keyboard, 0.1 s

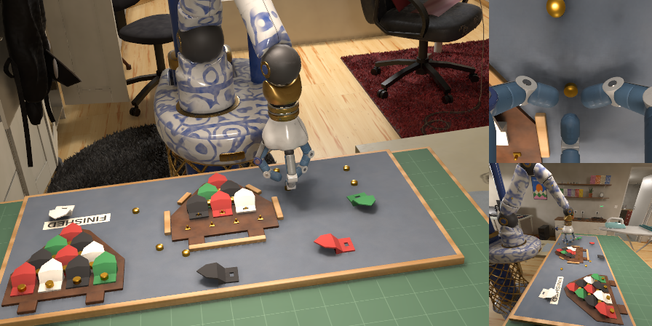R 35 674 1118, 0 100 0, 92 0 -39, 22, tips 0 -20 132, 16 9 132, -16 9 131. Base. Camera 707, -4 49 87, 100 8 0

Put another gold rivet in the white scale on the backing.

> f1 z4
